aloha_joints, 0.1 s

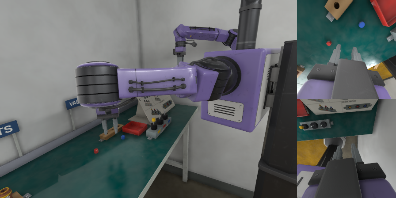R joints 137 43 67 100 -17 -117 68, 460 -180 348, 0 0 -100, 39 -92 0, 31. L joints 106 73 64 107 -60 -94 23, 473 361 92, 0 -1 -100, -60 -80 1, 37. Torso joints 713. Base. Camera -122 651 419, 71 -65 -27, -68 -73 -5
[1.846, 1.271, 1.123, 1.860, -1.047, -1.633, 0.408, 0.40, 2.395, 0.758, 1.163, 1.753, -0.292, -2.041, 1.187, 0.33, 0.713, 0.000, 0.000, 0.000]

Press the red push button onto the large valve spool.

[1.752, 1.293, 1.173, 1.711, -1.078, -1.596, 0.360, 0.40, 2.391, 0.759, 1.163, 1.757, -0.298, -2.037, 1.186, 0.33, 0.715, 0.000, 0.000, 0.000]
